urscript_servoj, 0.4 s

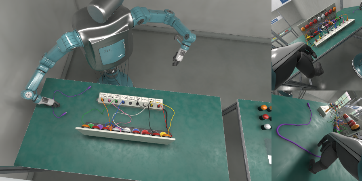R joints -26 38 50 75 85 -89 -107, 185 -578 7, 8 -5 -100, 58 81 1, 37, tips 15 11 113, 15 83 114, 6 43 74. L joints -7 66 18 104 100 -76 -30, 371 400 189, -17 -20 -97, -77 64 0, 10, tips 18 -29 106, 18 -65 107, 6 -44 74. Torso joints 351. Base. Camera 867 -257 1293, -35 23 -91, 49 87 3
servoj([-0.4468, 0.6610, 0.8767, 1.3163, 1.4799, -1.5546, -1.8608]) # right
rq_move(157) # right
set_thumb([0.015, 0.011, 0.113]) # right
set_index([0.015, 0.083, 0.114]) # right
set_middle([0.006, 0.043, 0.074]) # right
servoj([-0.1146, 1.1506, 0.3218, 1.8226, 1.7406, -1.3344, -0.5217]) # left
rq_move(228) # left
set_thumb([0.018, -0.029, 0.106]) # left
set_index([0.018, -0.065, 0.107]) # left
set_middle([0.006, -0.044, 0.074]) # left
set_torso([0.351])
set_base([0.000, 0.000, 0.0000])

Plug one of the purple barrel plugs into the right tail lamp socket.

servoj([-0.4506, 0.6617, 0.8812, 1.3240, 1.4821, -1.5579, -1.8547]) # right
set_index([0.015, 0.083, 0.115]) # right
rq_move(229) # left
set_base([0.000, 0.000, -0.0003])
